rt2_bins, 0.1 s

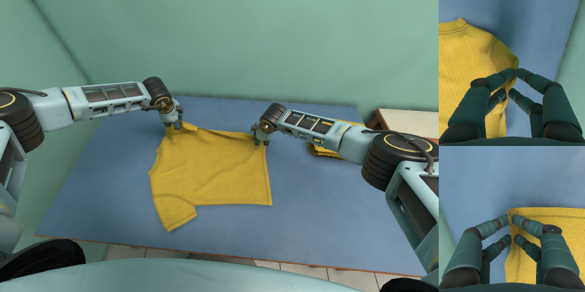R 612 -119 58, 37 2 -93, -93 -4 -37, 0, tips 19 -9 128, 19 8 128, -19 11 129, -19 -6 129. L 604 229 135, 38 2 -93, 93 4 38, 0, tips 19 13 130, 19 -3 131, -19 -16 129, -19 0 130. Base. Head 6 56. Camera 126 7 690, 55 5 -83, 10 -100 0

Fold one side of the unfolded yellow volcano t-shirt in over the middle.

0 132 129 125 128 128 128 255 128 128 128 128 128 128 128 128 128 128 128 128 131 129 124 128 128 129 255 128 128 128 128 128 128 128 128 128 128 128 128 128 128 128 128 128
